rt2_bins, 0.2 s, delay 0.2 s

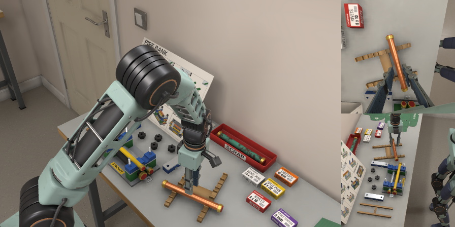R 466 -58 80, 0 0 -100, -98 -20 0, 30. Base. Camera -139 -493 974, 59 51 -63, 66 -75 0

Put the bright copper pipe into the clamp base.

0 128 127 112 128 128 128 181 128 128 128
